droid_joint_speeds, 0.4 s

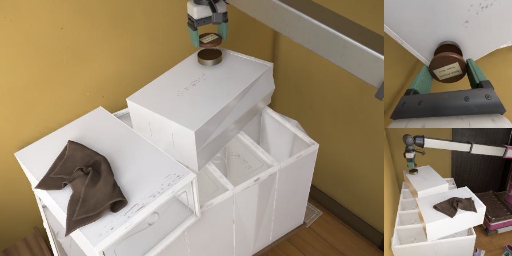R joints -7 102 359 377 0 -102 20, 1178 143 1008, 0 0 -100, 24 97 0, 73. Camera 451 713 1461, 64 -42 -64, -61 -79 -8

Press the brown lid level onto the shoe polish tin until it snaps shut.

[0.00, -0.05, -0.010, -0.010, 0.00, 0.05, 0.00, 0.33]
